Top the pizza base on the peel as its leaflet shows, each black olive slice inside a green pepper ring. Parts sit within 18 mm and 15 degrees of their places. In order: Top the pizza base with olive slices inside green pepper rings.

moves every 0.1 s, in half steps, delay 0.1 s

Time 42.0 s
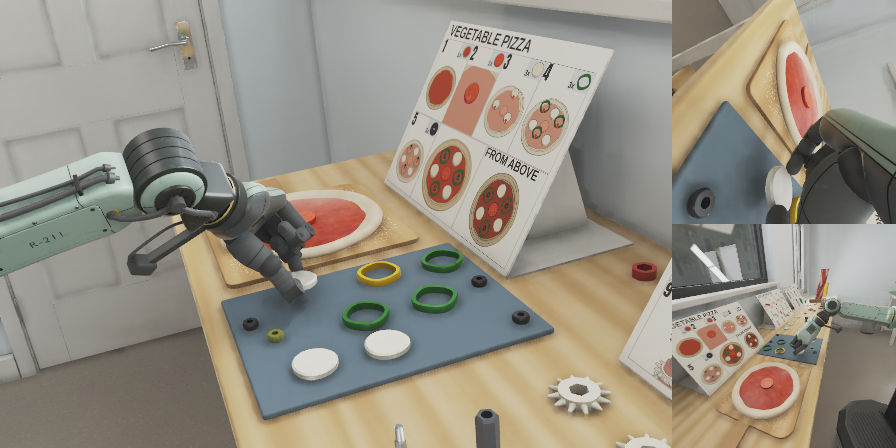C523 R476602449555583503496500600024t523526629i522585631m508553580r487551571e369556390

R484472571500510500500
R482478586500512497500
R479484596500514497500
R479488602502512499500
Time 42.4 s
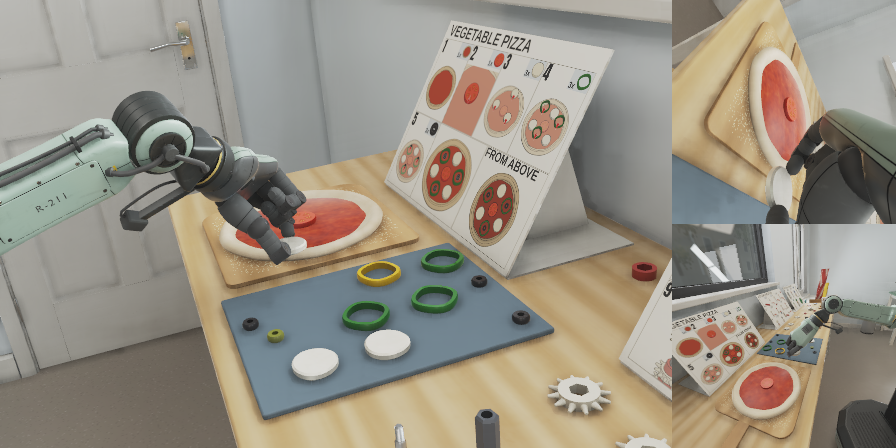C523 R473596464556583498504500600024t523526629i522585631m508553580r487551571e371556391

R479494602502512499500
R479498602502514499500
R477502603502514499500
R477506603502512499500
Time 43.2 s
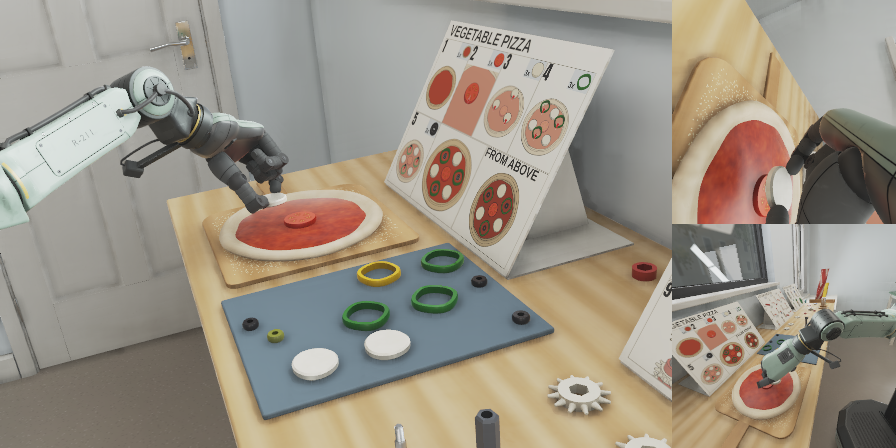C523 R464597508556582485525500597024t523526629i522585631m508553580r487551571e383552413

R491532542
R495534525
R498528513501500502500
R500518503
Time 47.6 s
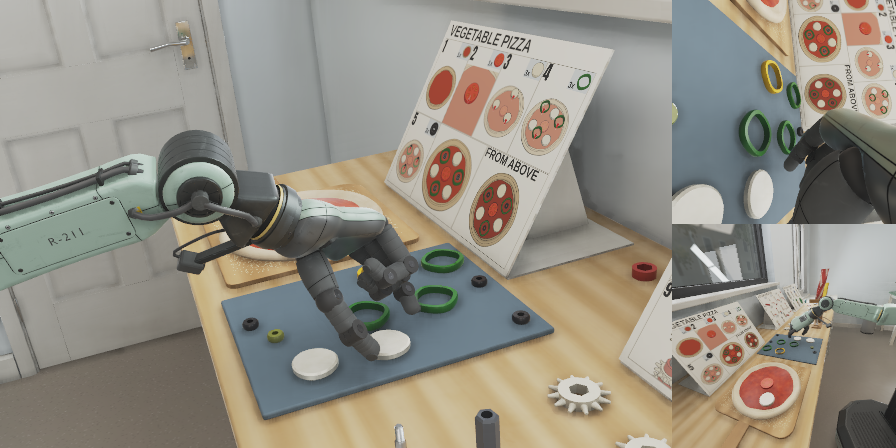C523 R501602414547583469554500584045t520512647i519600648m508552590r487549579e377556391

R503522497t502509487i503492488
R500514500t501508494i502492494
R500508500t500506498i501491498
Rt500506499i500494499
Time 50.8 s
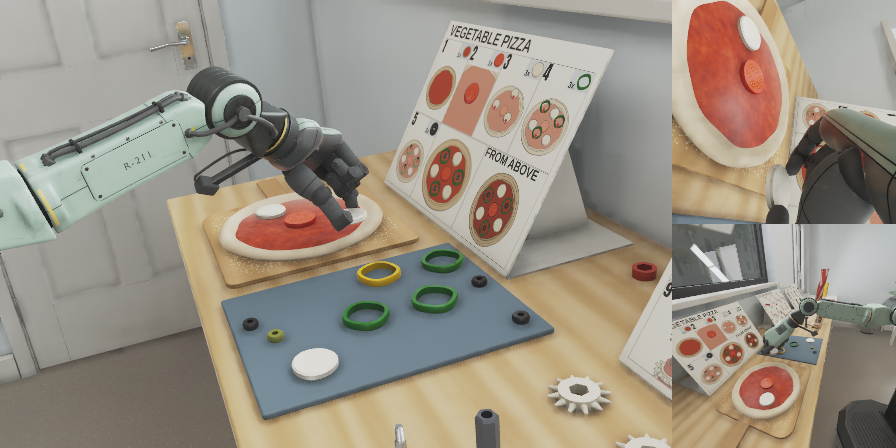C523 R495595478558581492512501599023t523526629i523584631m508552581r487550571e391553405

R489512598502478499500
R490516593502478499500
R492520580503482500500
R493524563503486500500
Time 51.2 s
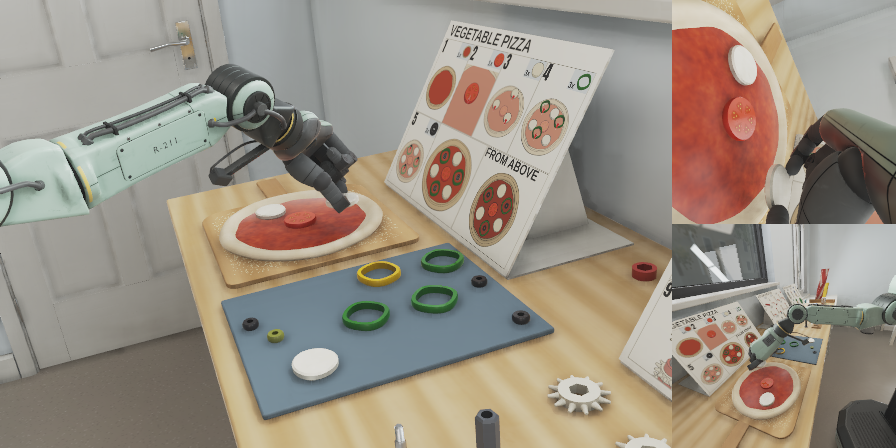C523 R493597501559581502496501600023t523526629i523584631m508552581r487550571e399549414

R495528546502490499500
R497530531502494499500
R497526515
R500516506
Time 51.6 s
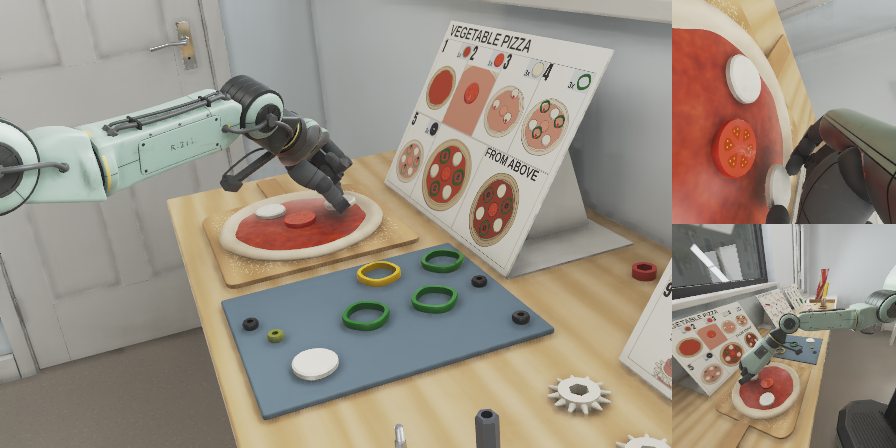C523 R491604512559581506489501599023t523526629i523584631m508552581r487550571e403545421

R500510500
hold
hold
hold
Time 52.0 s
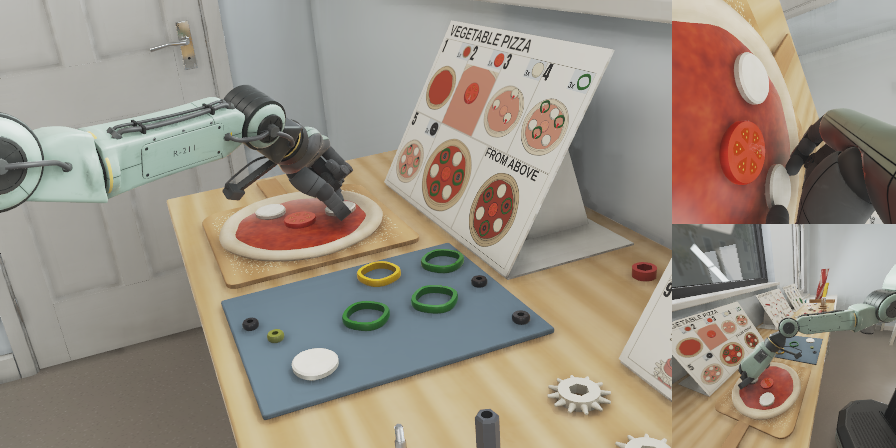C523 R491606513559581507488500599023t523526629i523584631m508552581r487550571e403545421

Rt499501500i500497499
R500502500t499500500i500499500
R500500500t500499500i500501500
R500496500
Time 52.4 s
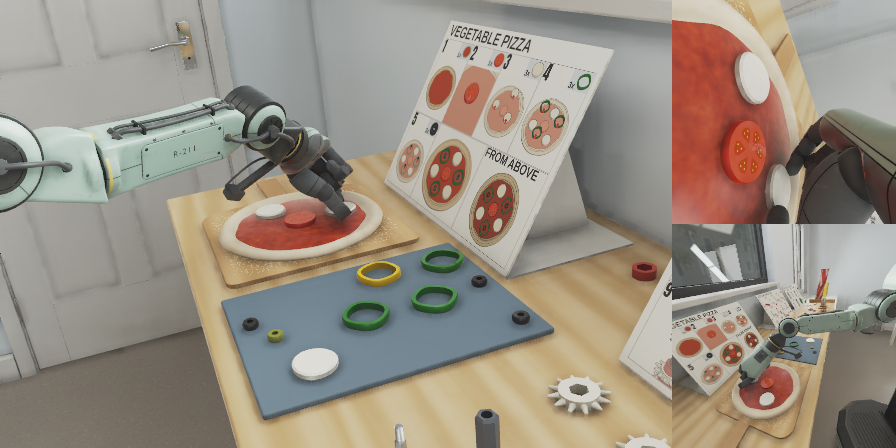C523 R491606513559581507488500599023t522526629i522584631m508552581r487550571e403545421

R500492497t500498500i500502500
R499484496t500497500i500503500m500500501r500500501
R500474487t498495505i499506502m500500505r500499505
R498468476t495493511i497509507m500500506r500499506
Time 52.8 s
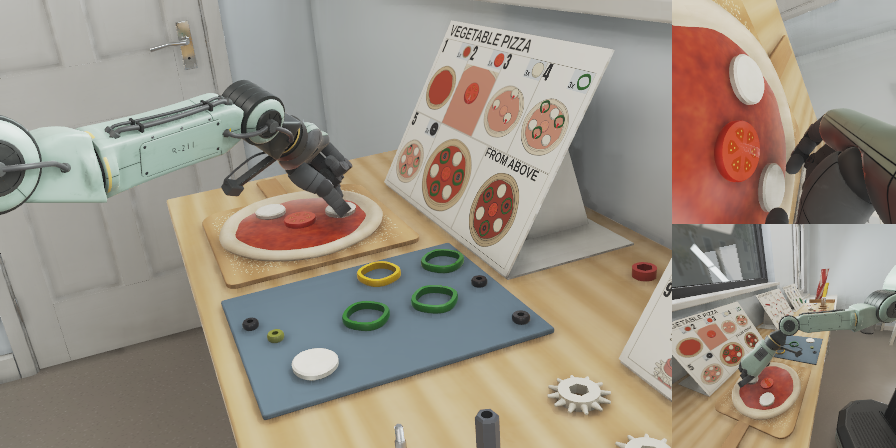C523 R491604512559581507488500599028t522523629i522587631m508552581r487550572e403545421

R497468456501502502500t496491514i497510512m500500506r500499506
R495472439500504503500t500491513i499506514
R494476421498506501500t502493509i500506511m500500502r500500502
R493480409498506501500t503497504i500504505m500500501
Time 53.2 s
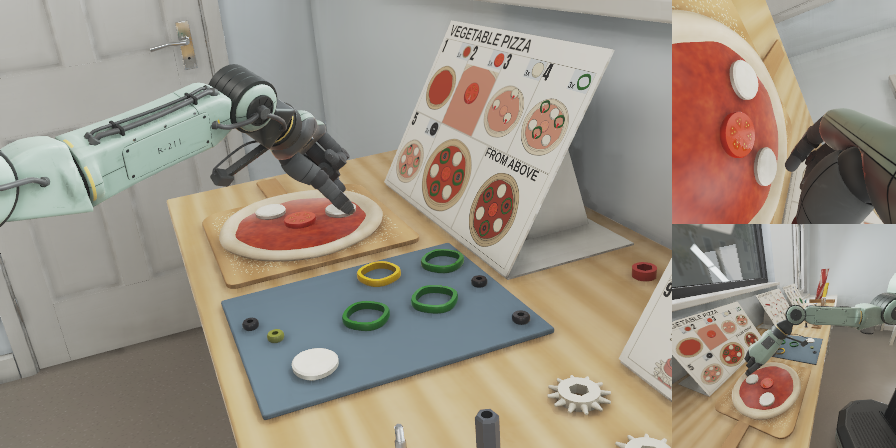C523 R490597501558581506490499599045t519511646i519600647m508552588r487548579e399549414

R492488401498506501500t502498501m500500501r500500501
R494492400498508501500t502500500
R493496399500508503500
R493498399498506501500t498500500
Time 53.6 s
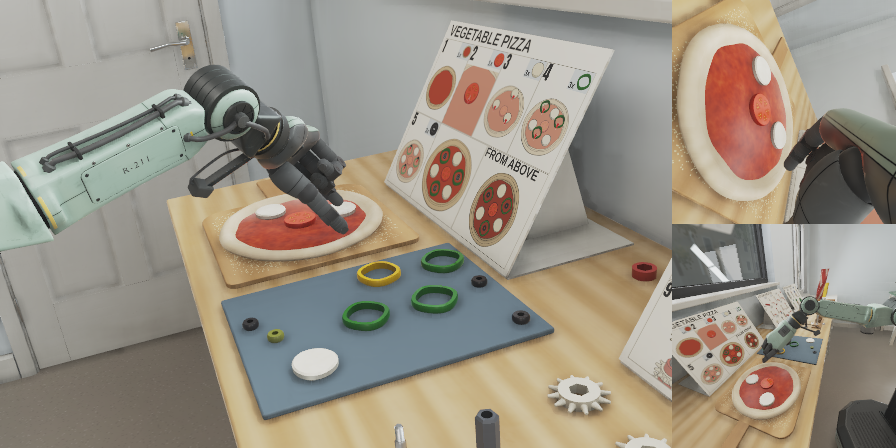C523 R488594480558582504495499600049t522510649i519603650m508552589r487549580e390553403

R491502397498506501500
R493504396498508501500
R493504396497508503500
R493506399497508503500
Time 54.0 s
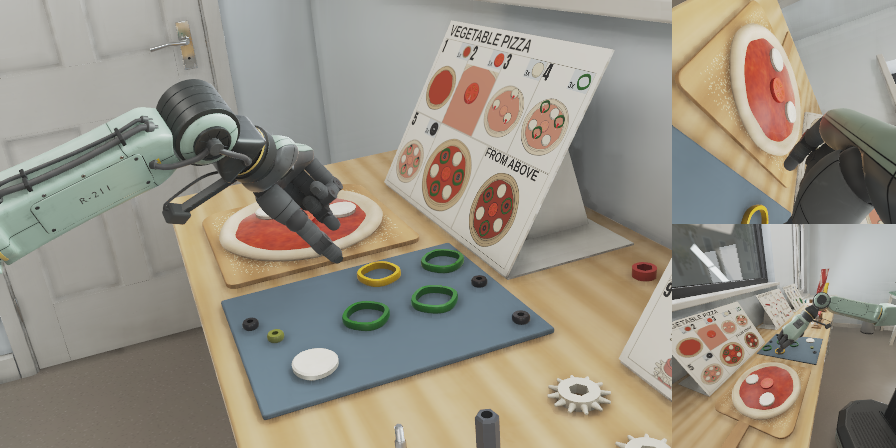C523 R486594457557582501499499600049t520509649i519603650m508552589r487549580e380555395

R493508399498508501500
R493508399498506501500
R493510399498506501500
R493514399497508503500
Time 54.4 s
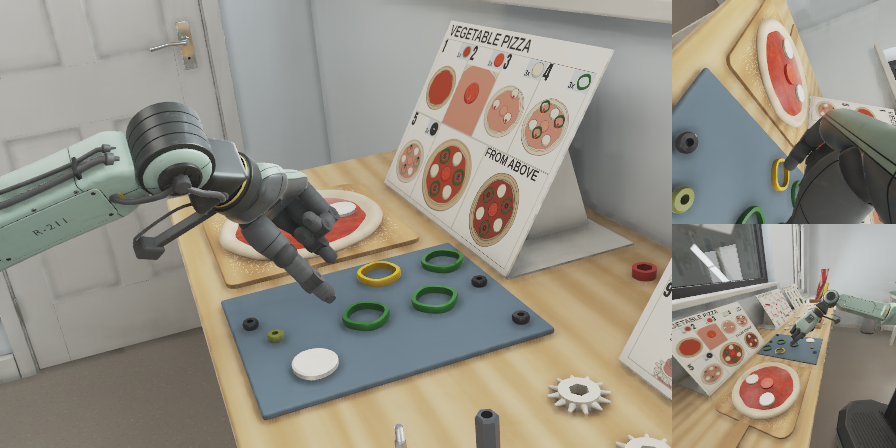C523 R484595434556583499504499600049t520509649i519603650m508552589r487549580e372556390

R494516403497508503500
R493518411498506501500
R496520433498504501500
R498520454
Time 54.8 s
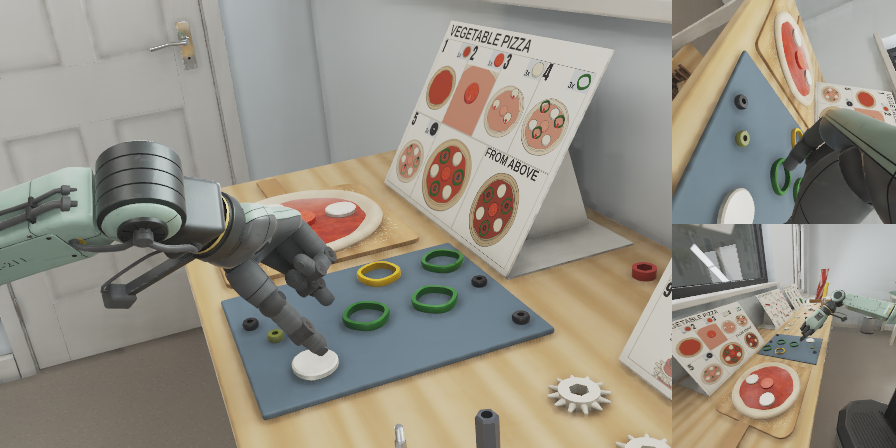C523 R482598414555583497508499600049t520509649i519603650m508552589r487549580e368556390

R501514476
hold
hold
hold
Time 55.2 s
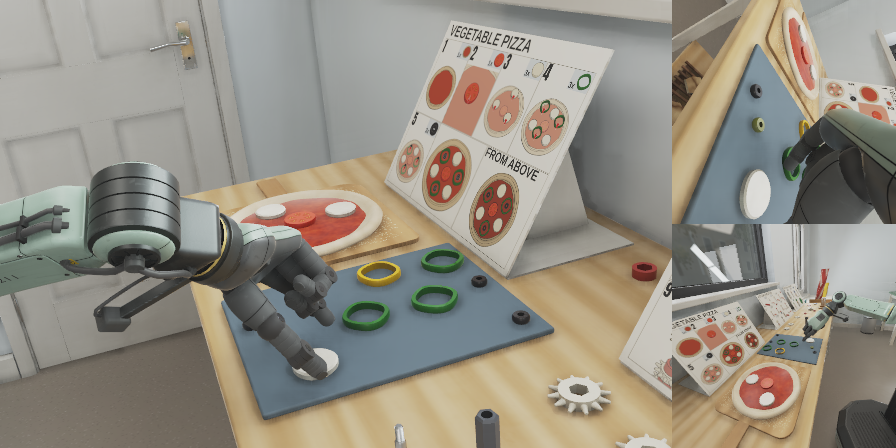C523 R482601410555584496508500600049t520509649i519603650m508552589r487549580e367556390

R499516496t500503497i500495494
R501530492t500507490i501492488
R501530492t501511483i502491484
R499522496t502509484i503492487
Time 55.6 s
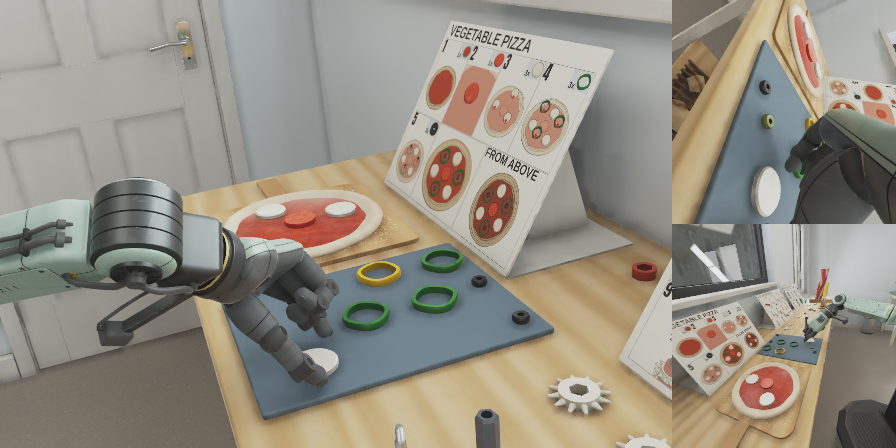C523 R482605409554584496509500600038t520516642i520595640m508552589r487549580e367556390

R499514498t502508490i502491493
R500510500t501509496i501490498
Rt500504500i500499500
Rt500501499i500499499m500500498r500500498
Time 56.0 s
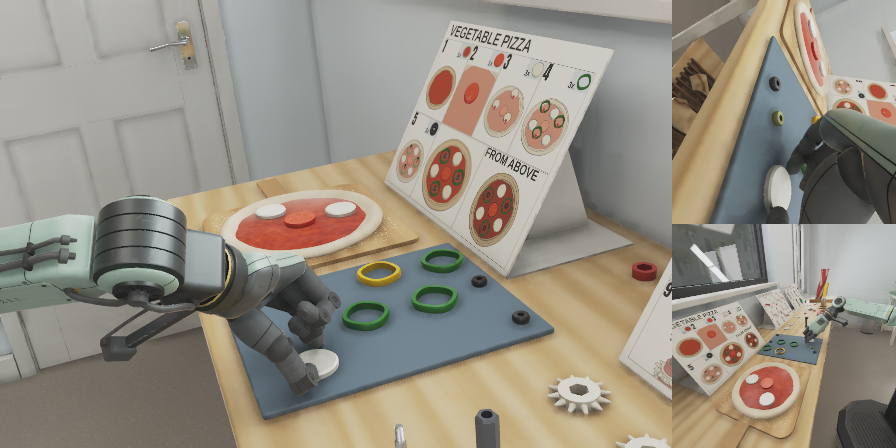C523 R482608408555584495509500600025t522525629i522585631m508552589r487549580e367556390

Ri500498498m500500496r500500496
Rt501502499i501495499
Rt500503499m500500496r500500496
Rm500500496r500500497
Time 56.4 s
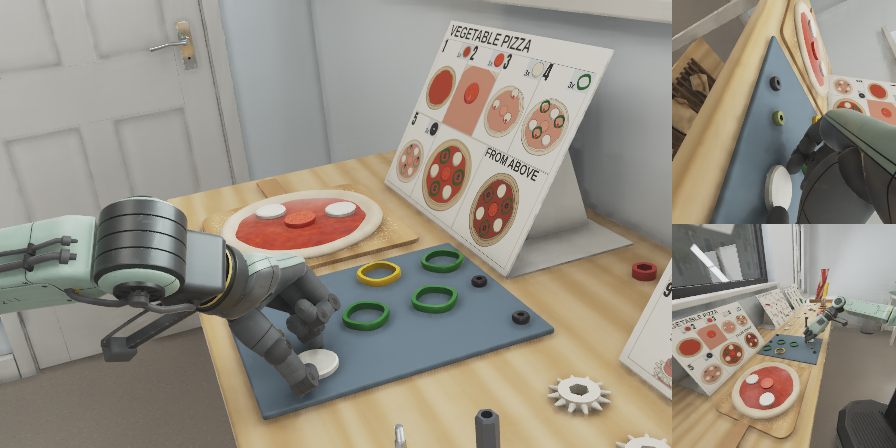C523 R482608408555584495509500600025t522525629i522585630m508552586r487549576e367556390

Rm500500496r500501497
Rm500500497r500501498
R500500500r500501498
R500498500
R500496500
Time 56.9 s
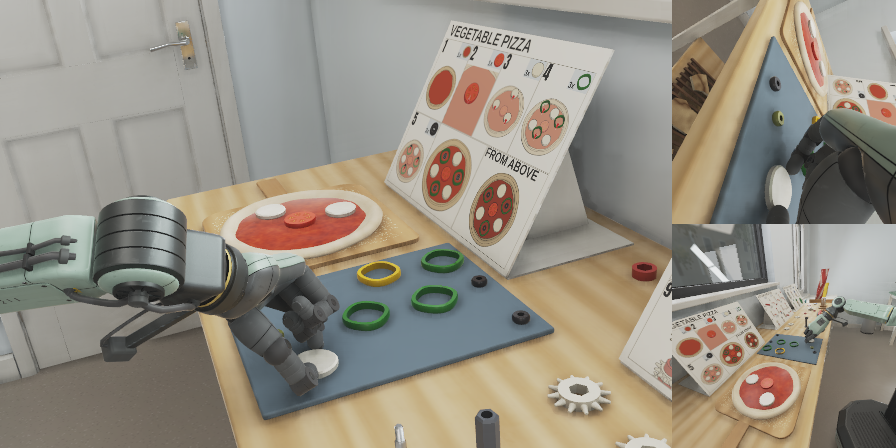C523 R482608408555584495509500600024t522526629i522585631m508552581r487550572e367556390

R501490502
R500484503
R498474510500498500500
R497468518500494500500
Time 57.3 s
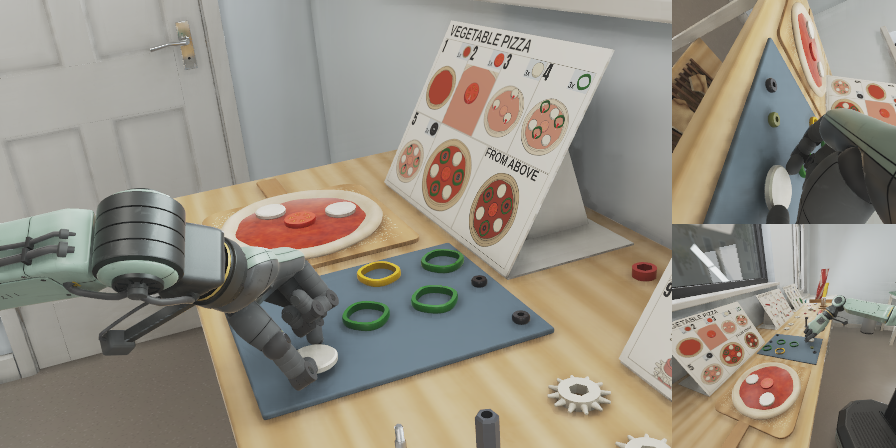C523 R482606409555584495509500600023t522526629i523585631m508552581r487550571e367556390

R496468532500488500500
R493470548500480500500
R491474560500474500500
R489480570500470500500
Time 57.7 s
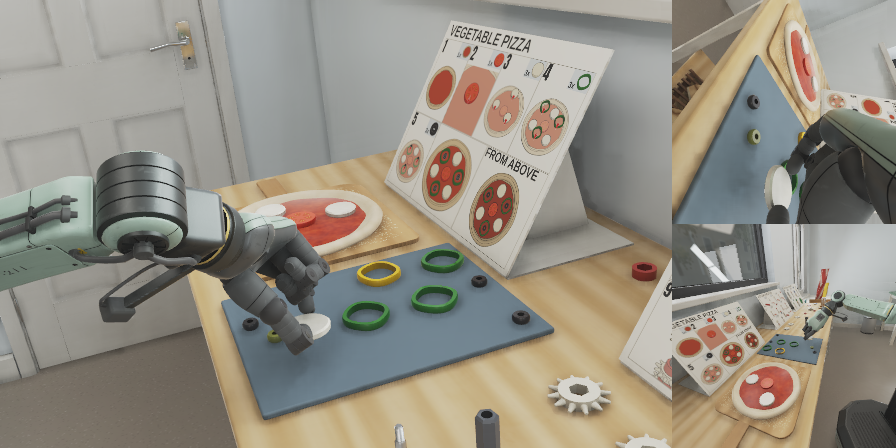C523 R481599416555584500499500600023t522526629i523585631m508552581r487550571e369556390

R488484578502468499500
R489486583502466499500
R487492584503466500500
R487494587503464500500
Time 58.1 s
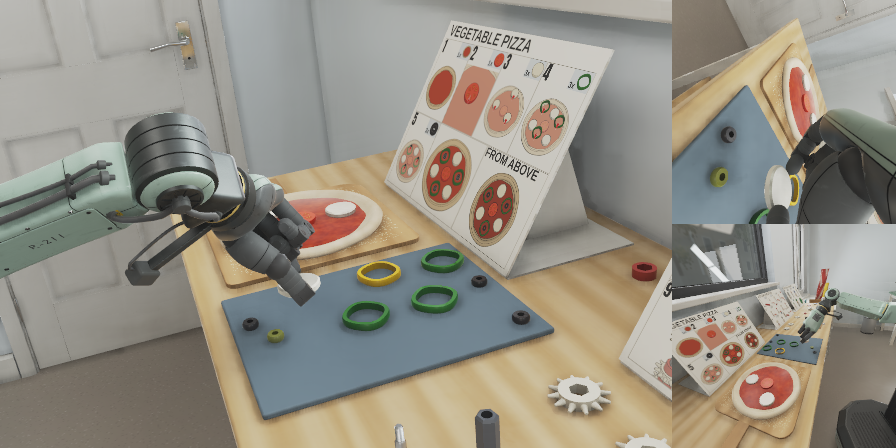C523 R478595433554583513476501597023t522526629i523585631m508552581r487550571e374556390

R487496587501464502500
R489498586501464502500
R489502586502466499500
R489504586502466499500
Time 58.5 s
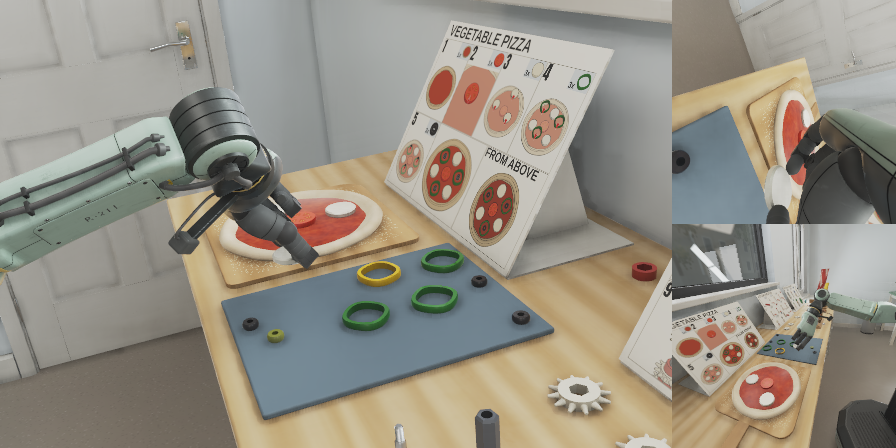C523 R475594453548583527451501587023t522526629i523585631m508552581r487550571e384555393

R487506584503464500500
R489508586503464500500
R491512582501466502500
R491516576501468502500
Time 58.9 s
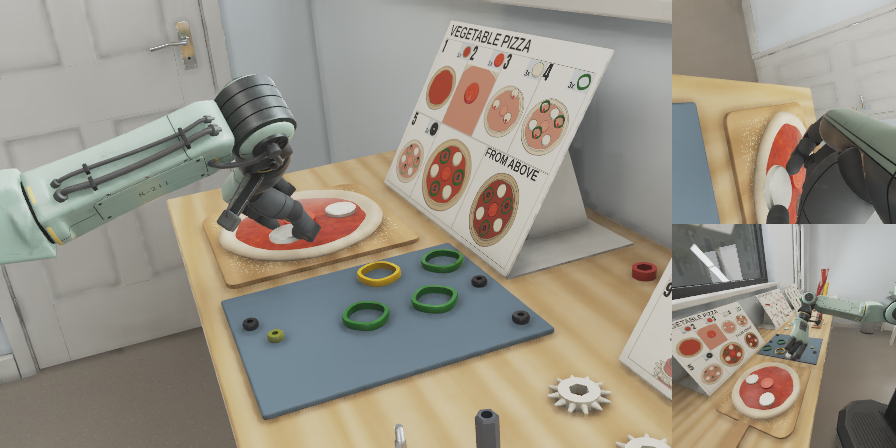C523 R473596473541583539430501571023t522526629i523585631m508552580r487550571e395552400

R490520566503472500500
R493524556503478500500
R495528541500486500500
R496528527500492500500
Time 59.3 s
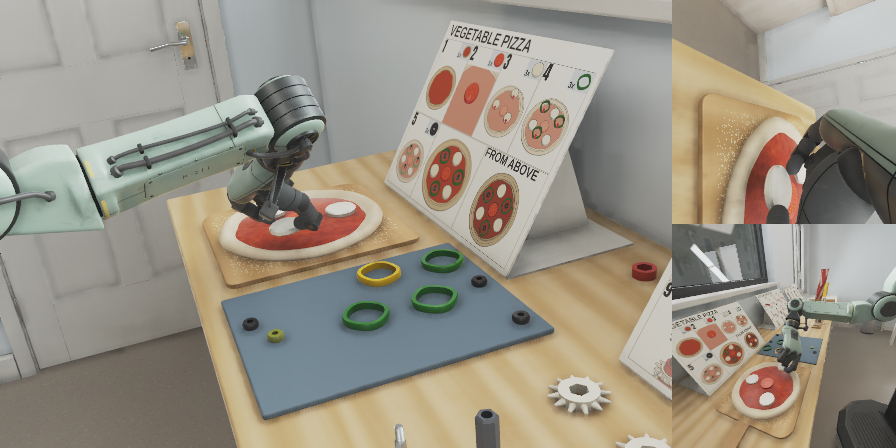C523 R470600488531582548416500555023t522526629i523585631m508552580r487550571e405548408

R498524513
R500516503
R500508500
hold
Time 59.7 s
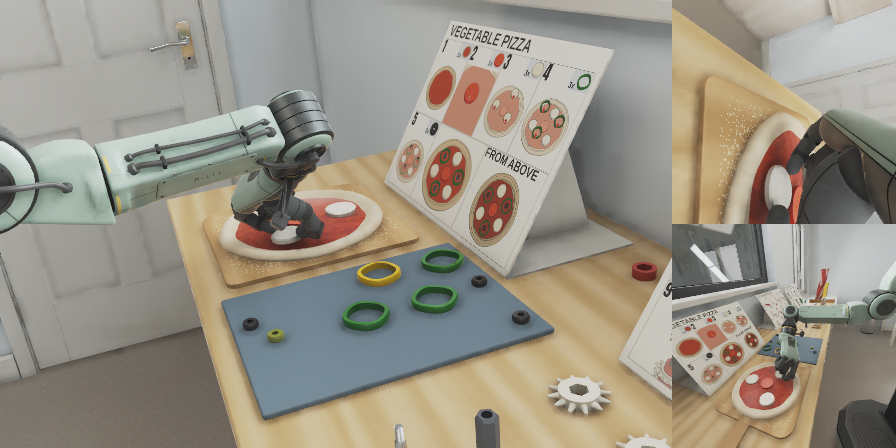C523 R470605492529582549414500552023t522526629i523585631m508552580r487550571e407546411

R500500500
hold
Rt500501500i500497499
R500502500i500499500
Rt500499500i500501500
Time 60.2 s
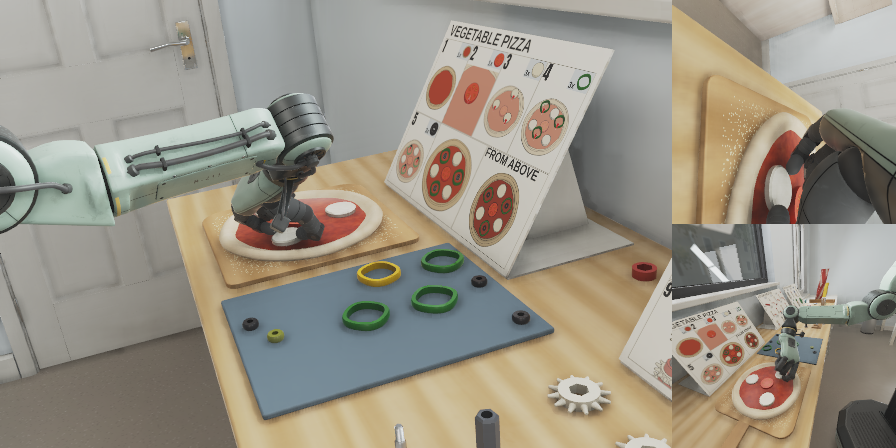C523 R470606492529582549414500552023t522526629i522585631m508552580r487550571e407546411

hold
R500496500t500498500i500502500
R502488499t500497500i500504500m500500503r500499503
R503482497t498494505i498506504m500500506r500499505
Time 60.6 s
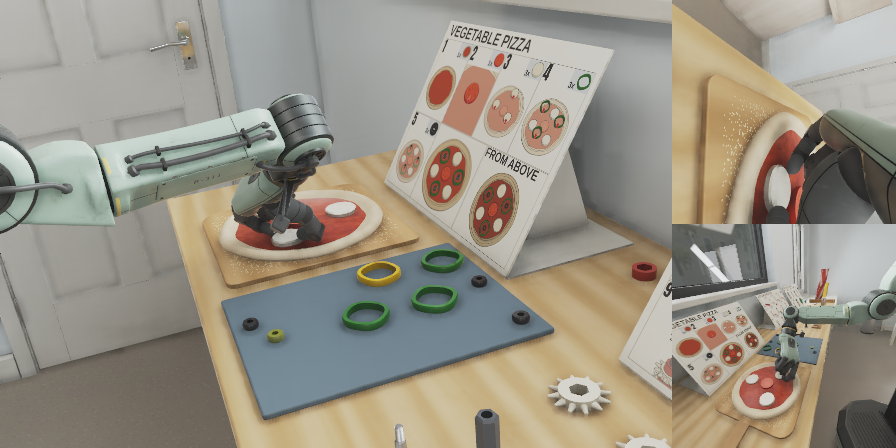C523 R470606492529582549414500552025t522525629i522586631m508552580r487550571e407546411

R510472494500504500500t496492511i497508509m500500507r500499506
R522464486500508500500t497491515i498508513m500500505r500500505
R540464476500516500500t499491513i499506513m500500503r500500503
R555468469502524499500t502492508i500509509
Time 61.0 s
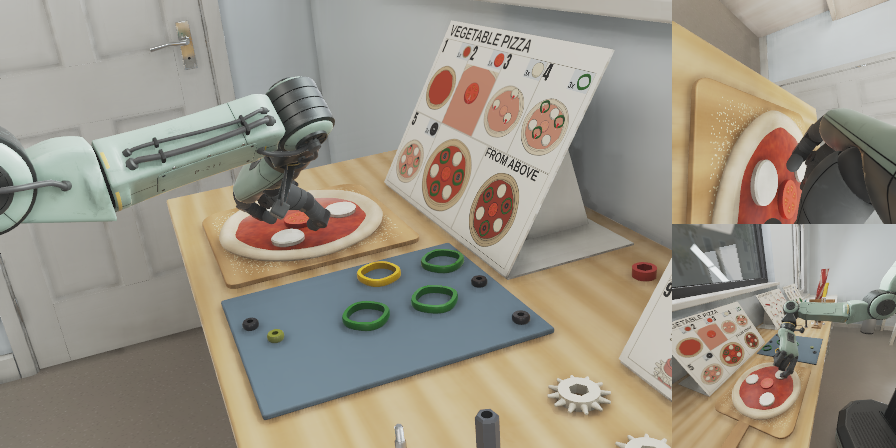C523 R473600490531582548416500554039t519516640i520597641m508552588r487549578e407547410

R571478460502532499500
R582486454502536499500r500500501
R586492450502536499500t500498500
R586500450502536499500t499498500
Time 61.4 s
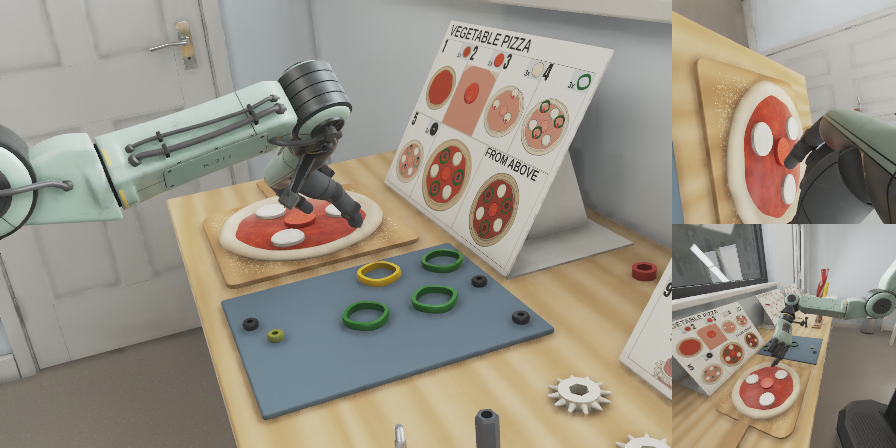C523 R488594482541582540431500572051t521508649i520606650m508552589r487549579e410546407

R588504452500536497500
R588506452500538497500
R583510453499536498500
R577514458499530498500
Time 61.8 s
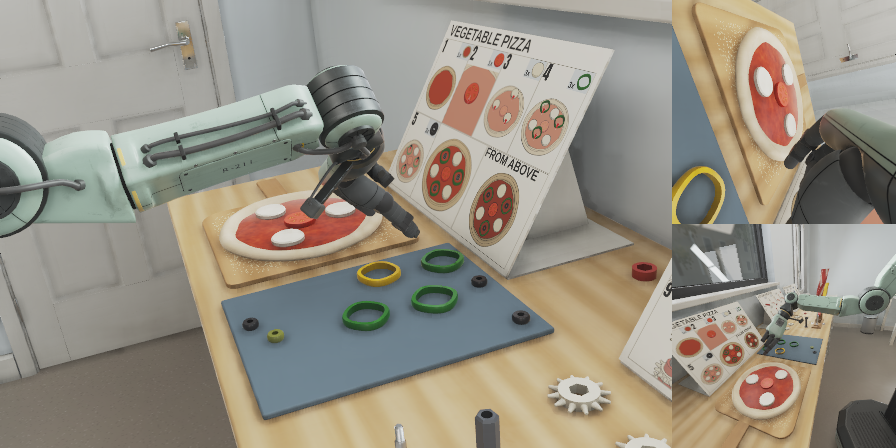C523 R508595470551581528453499588053t520506649i520606650m508552589r487549580e415544404

R561518467500520497500
R540522476
R519514489499502498500
hold
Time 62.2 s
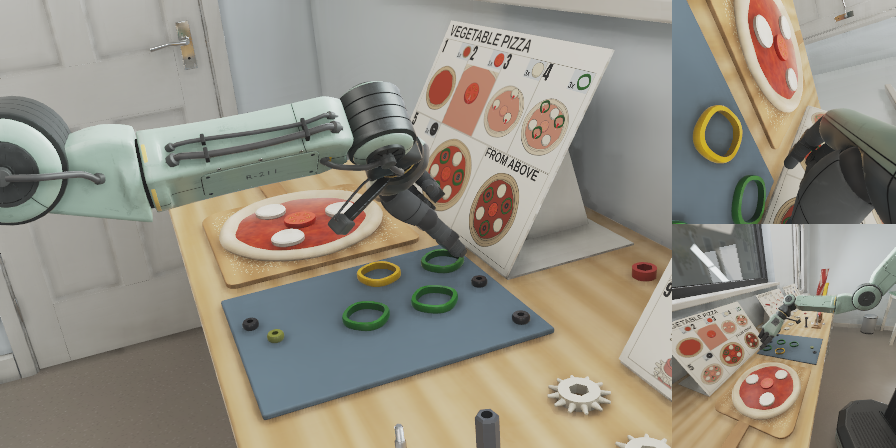C523 R522599462555581520467499594053t520506649i520606650m508552589r487549580e421541403

hold
hold
R500500500
R503510497t500504500i500497500
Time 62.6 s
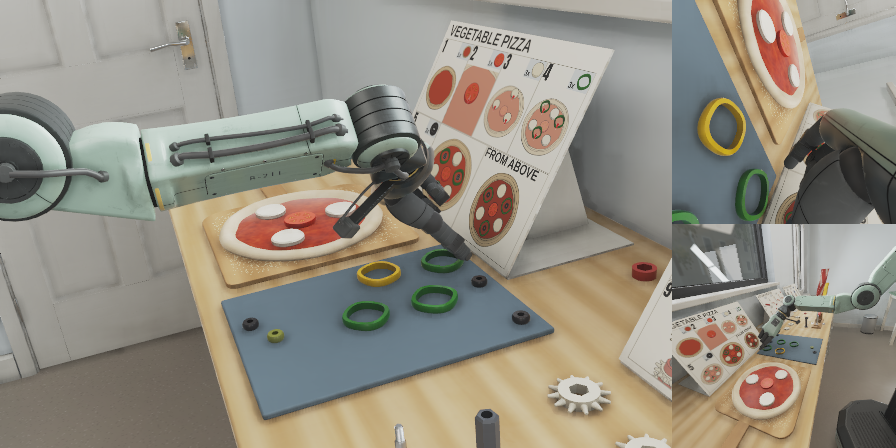C523 R522599462555581519467500595053t520506649i520606650m508552589r487549580e422541403

R506526495t500507497i500493495
R507532496t500510490i500490489
R505530496t501511483i501491485
R503522497t502508484i502492486
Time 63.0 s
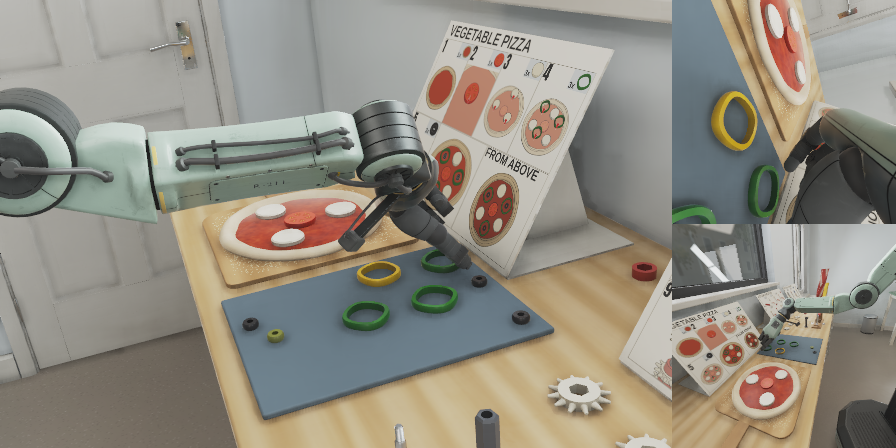C523 R524604461555581519467500594041t520515645i520597644m508552589r487549580e424539403

R500512500t502507490i502491492
Rt501508496i501496496
Rt500502499i500499499
R500500500t499500501i501496499r500500499
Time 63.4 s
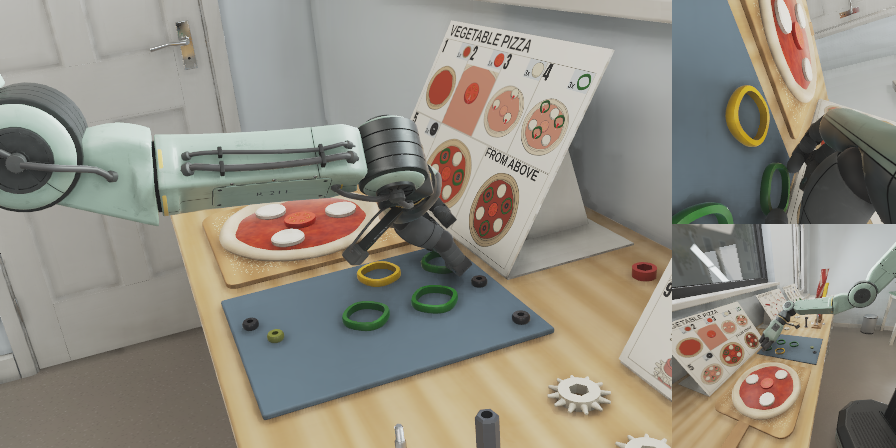C523 R524607461556581519467500594028t522524629i522589631m508552589r487549580e425539403

Rt499501500i501494498m500500496r500500496
hold
Rm500500496r500500496
Rt500503499m500500496r500500497
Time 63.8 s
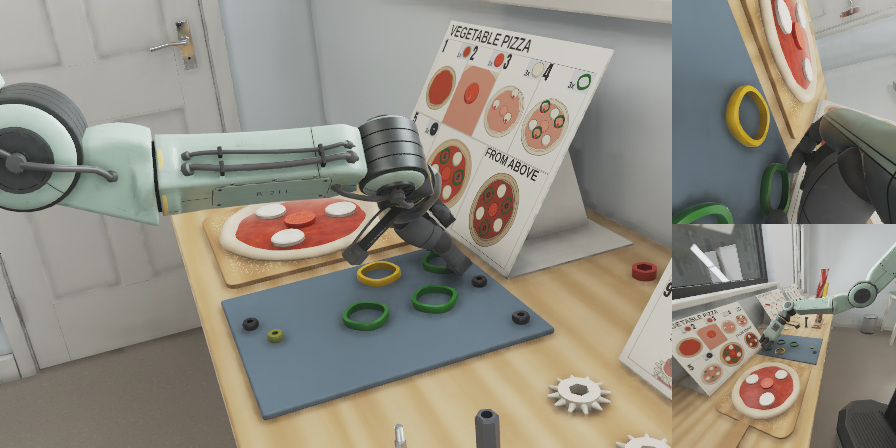C523 R524607461555581519467500594028t521523630i522588630m508552586r487549577e425539403

R500496500i500496499m500500496r500500497
R498488501m500500496r500500497
R494478505
R490468513m500501498r500501498
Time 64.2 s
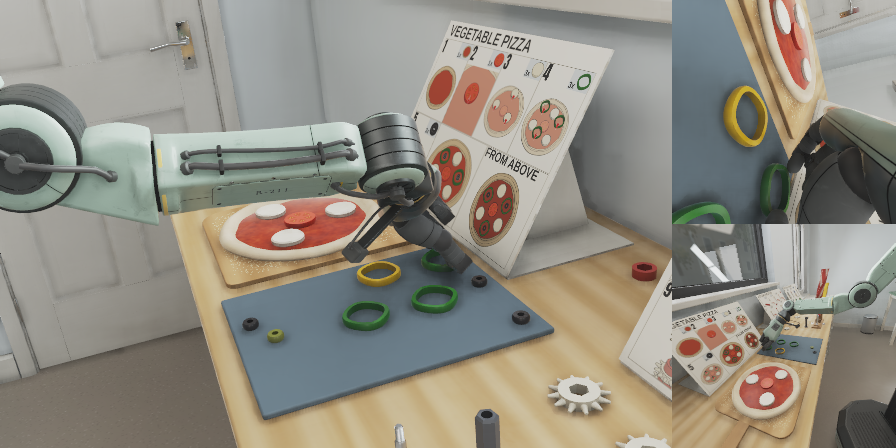C523 R524606461556581519467500595028t521523630i522588630m508552581r487549573e424539403

R482464526
R470466542500498500500
R460472558500496500500
R452476573500494500500
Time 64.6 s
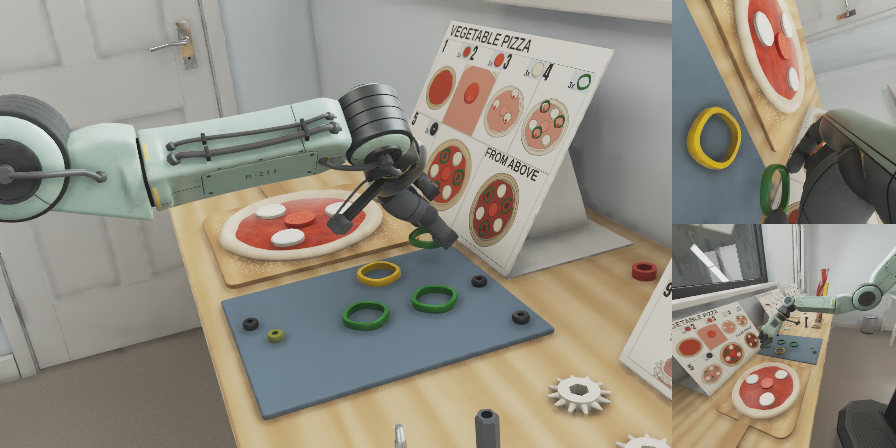C523 R520599466555581520467500594028t521523630i522588630m508553579r487550571e420541404

R442482580500494500500
R441486585502494499500
R439492586502494499500
R439496586500494500500
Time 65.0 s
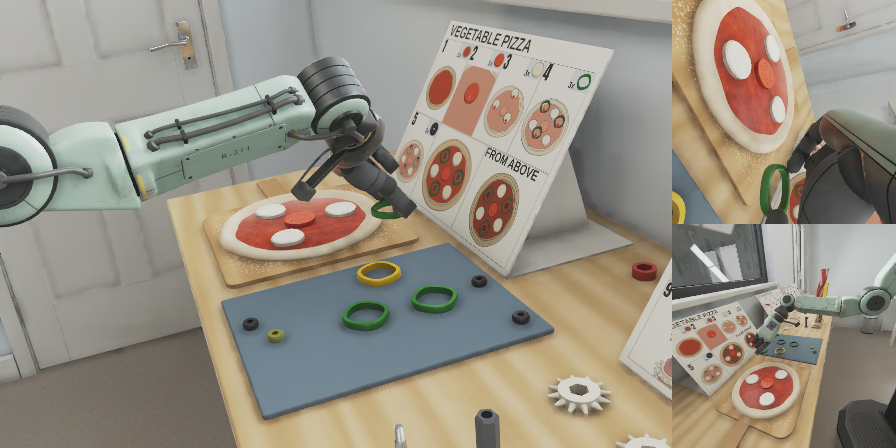C523 R508594484555581522463500593028t521523630i522588630m508553579r487550571e413544409

R438500587501494502500
R438504587503494500500
R438508584500494500500
R441512582500494500500
